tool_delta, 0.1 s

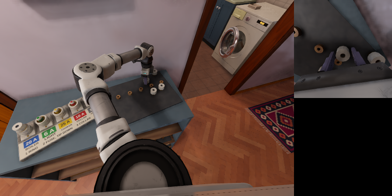R -4 583 592, -1 100 -1, 18 1 98, 52. Base. Camera 1423, 0 80 60, 100 0 0

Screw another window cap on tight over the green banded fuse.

R500500500500500500500
